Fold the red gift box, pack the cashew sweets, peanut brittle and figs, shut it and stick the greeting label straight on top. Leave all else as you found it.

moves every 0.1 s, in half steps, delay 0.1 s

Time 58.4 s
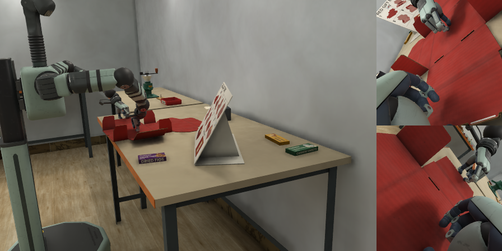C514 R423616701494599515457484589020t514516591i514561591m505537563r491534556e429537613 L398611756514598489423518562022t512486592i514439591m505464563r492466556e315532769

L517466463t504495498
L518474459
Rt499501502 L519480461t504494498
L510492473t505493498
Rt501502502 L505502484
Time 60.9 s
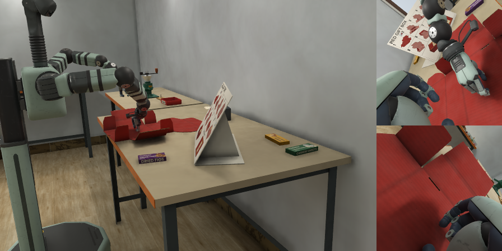C514 R424615700495599512456487589017t516519592i514561591m505537563r491534556e429534613 L407574727512599490426515566018t515481589i514439591m505463563r491466556e317514764

R505442486486498492500t497498498 L435506450508528509500t499501501e494494498
R506444482486498492500t497498499 L443520446508530509500e507500500
R508448479485500494500 L453534446510530507500e520494497
R507450473485500494500t499499500 L459542445510528507500
R506462475489498494500 L468534456505522506500
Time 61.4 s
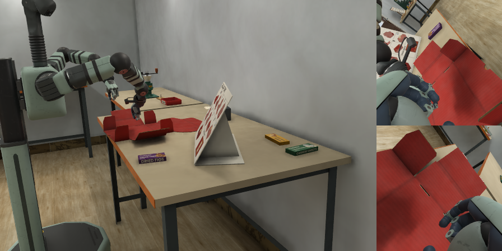C514 R426600696501600498456502590019t514518591i514561591m505537563r491534556e426519614 L391577714503600497446504584019t514483590i514439591m505463563r491466556e316512763

R502482487 L484516478
L496502495502502501500
hold
hold
L500500497
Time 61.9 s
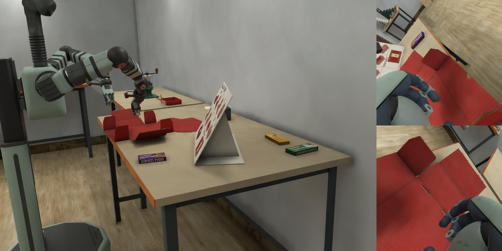C514 R427595693504600494455507589019t514517591i514561591m505537563r491534556e425514613 L386582709500600500455500589019t514483590i514439591m505463563r491466556e319511762

hold
R498500496
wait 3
Lt500500501i500499502
Lt501504507i500493509m500499510r500501504
Lt501514513i501483513m499492526r500499521
Lt501523512i502478510m498468539r498477542
Lt499522506i504483505m498450532r497454542
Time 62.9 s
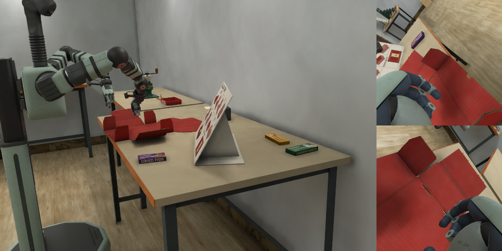C514 R427595693504600494455507589019t514517591i514561591m505537563r491534556e425514613 L387582709500600500455500589036t515491601i514426603m504461581r492468569e319511762

Lm499456516r497446524
Lt498506498i502496499m500478502r500469506
Lt499503499m500491499r501485498
Lr501493498
Lt500501500
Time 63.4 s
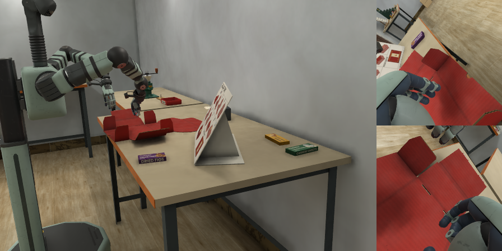C514 R427595693504600494455507589019t514517591i514561591m505537563r491534556e425514613 L387582709500600500455500589081t513510603i517414605m503413605r489415603e319511762

Rt500499502i500503504m500500502
Rt500492509i500511511m499503516r500499509
Rt500482513i501520513m498521535r499508532
Rt501476510i503522508m499541538r498532545
Rt500481504i501516501m499549525r498554535
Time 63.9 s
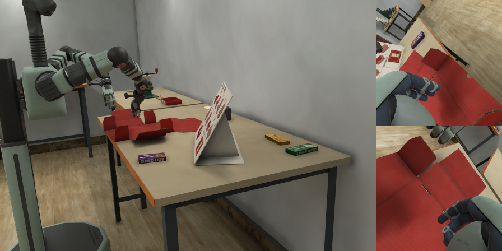C514 R427595693504600494455507589044t514505602i514578604m504545589r491534577e425514613 L387582709500600500455500589081t513511603i517414605m503411605r490410602e319511762

Rt499490500i503506499m500530509r499549515
Rt498496499m500516500r500524502
Ri502501500m500507499r500511498
hold
Rt500499500
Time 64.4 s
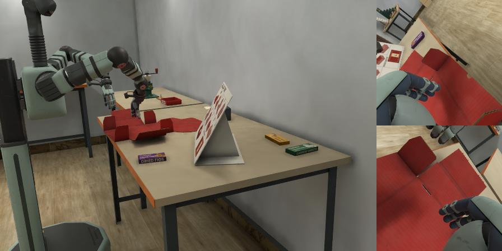C514 R427595693504600494455507589081t513490603i518589604m503588605r489588603e425514613 L387582709500600500455500589081t513511603i517414605m503411605r490410602e319511762

R496500499 L497502498t500497501i500501500m500503500r500504500
R492506504502500501500 L496512499t500495501i500503500m500505500r500506500
R490514510503500502500 L496522502i500503500r500506500
R490518513 L496526502t500496501i500500499m500505500r500506500
R490518510504502501500 L497526500t500494500i501498499m500505500r500506500
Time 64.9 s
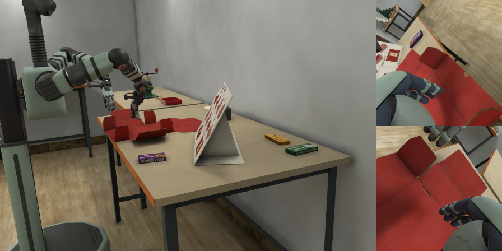C514 R425598695503600495455506589081t513489603i518589604m503590605r489590602e425517615 L386586709500600500455500589075t513506604i517421607m503416605r490417602e320513763

R491518508 L496526499i501497498m500505500r500506500
R492520504503500502500 L496526499i500492498m500505500r500506500
R493522502503500502500 L496526499t500496500i500492498m500505500r500506500
R495522504504500501500 L498524499t500495500i500493498m500505500r500506500
R496522502504500501500 L498524499t500495500m500505500r500506500
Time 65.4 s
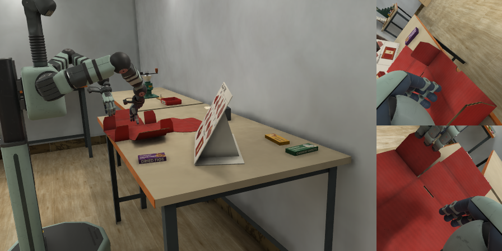C514 R424603697501600498456502590081t513489603i518589604m503590605r489590602e426520615 L386593710500600500455500589067t513499604i518415605m503423605r490426602e321515764

R497522500 L497526500t500495500m500505500r500505500
R497522500503500502500 L497526498t500495500m500505500r500505500
R497522500503500502500 L498526499t500495500m500505500r500505500
R500522497504500501500 L498526499t500496500m500505500r500505500
R498522499504500501500 L498520499500502500500t500496500m500505500r500505500
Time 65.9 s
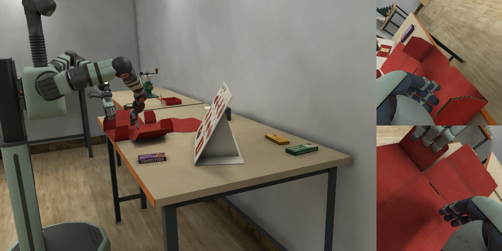C514 R423610698500600501455499590081t513489603i518589604m503590605r489590602e427525616 L385601710500600500455500589057t513492604i518414605m503431605r490434602e324518764

R498522499e504526501 L498510499t500496500m500505500r500505500
R498524496 Lt500496500m500505500r500505500
R498524496 Lt500496500m500505500r500504500
R498524496 Lm500505500r500504500
Rm500501501 Lt500497500m500505500r500504500
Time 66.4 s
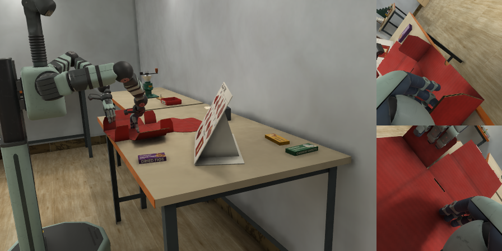C514 R423614698500600504455496589081t513488603i518589604m504589604r489590602e428530616 L385602710500600500455500590047t513486604i518414605m503439605r490441602e325519765

Rt500502501 Lt500497500m500505500r500504500
Rt500503501 Lt500497500m500505500r500504500
Rm499502502 Lt500496500m500505500r500504500
Rt500504501 Lm500505500r500504500
Lt500496500m500505500r500504500
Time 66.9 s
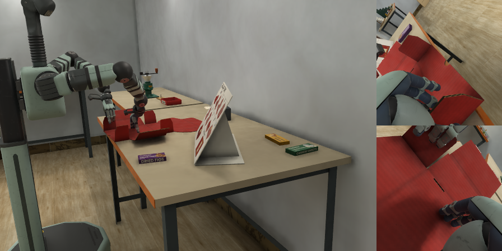C514 R423614698500600505455496589081t513488603i518589604m504589605r489590602e428530616 L385603710500600500455500590038t513481605i518414605m503447605r490448602e325519764

Rt499504501m499503501 Lt499496500m500505500r500504500
Rt499505502 Lm500505500r500504500
Rm498503501 Lt500496500m500506500r500504500
Rt499506502 Lt500496500m500506500r500504500
Lt500496500m500505500r500504500
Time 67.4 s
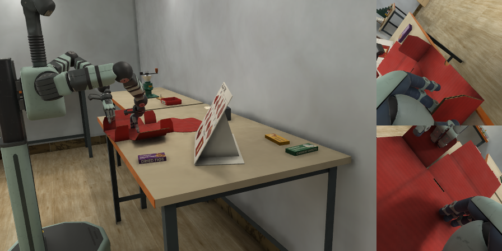C514 R423614698500600505455496589081t513488603i518589604m504589605r489590602e428530616 L385603710500600500455500590030t513477605i518414605m503454606r490453602e325519764

Rm498504501 Lt500496500r500504500
Rt499506502 Lt500496500
L500500500t500496500
R498524496 Lt500495500
Lt500495498i500503501m500503498r500484500
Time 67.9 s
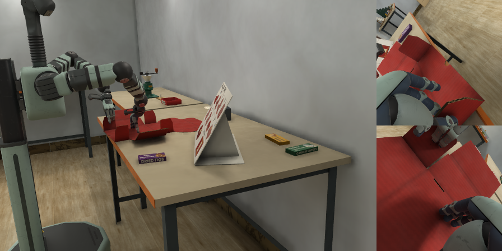C514 R423614698500600505455495589081t513489603i518589604m504589606r489590602e428530616 L385602710500600500455500590023t513472605i518414605m503457606r490458602e325519764

Rm498504500 Lt501488495i500507502m500506497
Lt502483492i500511502m501508495
Lm501508496
Lt502486495i500505501
Rm497504500 L500500503m501511495
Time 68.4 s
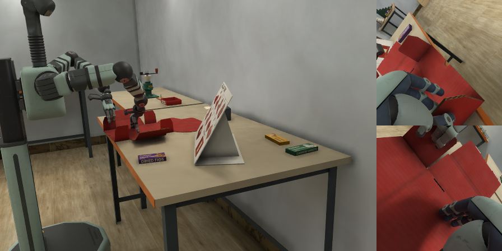C514 R423614698500600505455496589081t513489603i518589604m504590606r489590602e428530616 L385603710500600500456500590014t513467603i517425608m503456606r490442602e325519764

Lt502488495i500501500
hold
hold
hold
L506498505
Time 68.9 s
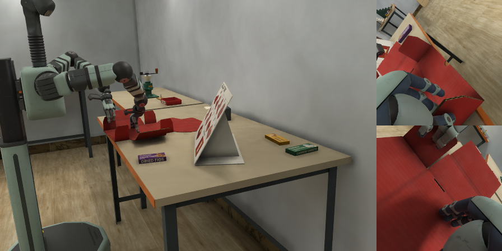C514 R423614698500600505455496589081t512489603i518589604m503590605r489590602e428530616 L385602710500600500456500590014t513468603i517426608m502457606r490442602e325519765

Rm498504499 L512494507
L518492509t501487495i500501500m502512494
L522492511
Rt500506502 L528492513
Rm499501501 L532494514
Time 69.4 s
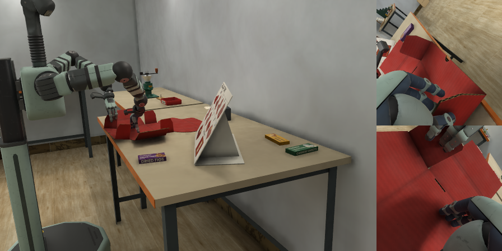C514 R423614698500600504456497589081t512489603i518589604m501592604r489590602e428530616 L388601712499600499456500590013t513467603i517427608m503456607r490442602e327518764

Rt501506502 L537496515
Rm501500501 L538500516
Rm502499501 L540508517t499488495m501513492r500501500e526510495
L540514517
Rt502506502m502498502 L537518515t499489496
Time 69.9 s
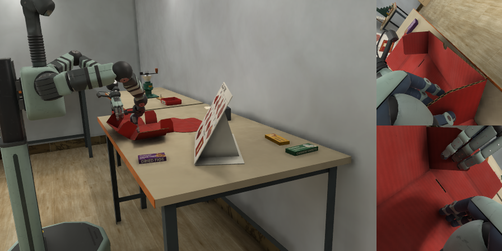C514 R423614698500600504456497590081t512489603i518589604m501592604r489590602e428530617 L397601715499600499456500590012t514467603i517427608m505456607r490442602e332518762

Rm503498502 L532522514
Rm503497502 L529528511
L523530509
Rm503496501 L517528507
L512524504
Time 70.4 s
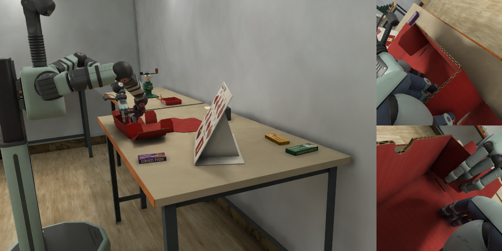C514 R424614698500600504456496590081t513489603i518589604m502592605r489590602e428530616 L405606718500600500456500590013t513467603i518427608m506457606r490443602e339521761

Rm503495501 L506516502
hold
Rm503495502 Lt502489496m499513492
Rm503494502
L500500500
